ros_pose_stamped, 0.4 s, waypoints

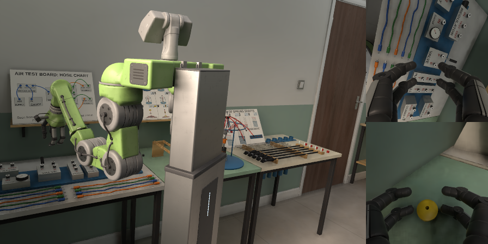R 367 -905 20, 15 -87 -47, -99 -17 0, 49, tips 18 -33 131, 18 33 131, -18 32 131, -18 -32 131. L 555 113 246, 37 -7 -93, 91 -16 37, 40, tips 18 28 147, 18 -28 146, -18 -28 147, -18 28 146. Base. Camera -540 883 639, 48 -85 -22, -86 -50 7
right_pose: {position: {x: 0.3674, y: -0.9047, z: 0.0204}, orientation: {x: 0.656, y: -0.551, z: 0.394, w: 0.332}}
right_gripper: {position: 0.0492}
right_thumb: {thumb_x: 0.0184, thumb_y: -0.0327, thumb_z: 0.1309}
right_index: {index_x: 0.0184, index_y: 0.0325, index_z: 0.1314}
right_middle: {middle_x: -0.0184, middle_y: 0.0320, middle_z: 0.1308}
right_ring: {ring_x: -0.0184, ring_y: -0.0322, ring_z: 0.1308}
left_pose: {position: {x: 0.5548, y: 0.1131, z: 0.2456}, orientation: {x: 0.753, y: 0.630, z: 0.122, w: 0.146}}
left_gripper: {position: 0.0399}
left_thumb: {thumb_x: 0.0182, thumb_y: 0.0281, thumb_z: 0.1466}
left_index: {index_x: 0.0184, index_y: -0.0278, index_z: 0.1463}
left_middle: {middle_x: -0.0184, middle_y: -0.0278, middle_z: 0.1466}
left_ring: {ring_x: -0.0184, ring_y: 0.0278, ring_z: 0.1463}
base: {forward: 0.0000, left: 0.0000, turn_left: 0.000}

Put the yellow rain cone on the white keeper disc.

right_pose: {position: {x: 0.3674, y: -0.9047, z: 0.0184}, orientation: {x: 0.656, y: -0.552, z: 0.395, w: 0.331}}
right_gripper: {position: 0.0482}
right_thumb: {thumb_x: 0.0184, thumb_y: -0.0318, thumb_z: 0.1306}
right_index: {index_x: 0.0184, index_y: 0.0310, index_z: 0.1309}
right_middle: {middle_x: -0.0184, middle_y: 0.0314, middle_z: 0.1309}
right_ring: {ring_x: -0.0184, ring_y: -0.0310, ring_z: 0.1307}
left_pose: {position: {x: 0.5554, y: 0.1142, z: 0.2457}, orientation: {x: 0.755, y: 0.627, z: 0.123, w: 0.146}}
left_thumb: {thumb_x: 0.0182, thumb_y: 0.0279, thumb_z: 0.1465}
left_index: {index_x: 0.0184, index_y: -0.0279, index_z: 0.1463}
left_middle: {middle_x: -0.0184, middle_y: -0.0279, middle_z: 0.1466}
left_ring: {ring_x: -0.0184, ring_y: 0.0279, ring_z: 0.1462}
base: {forward: 0.0002, left: 0.0003, turn_left: 0.000}
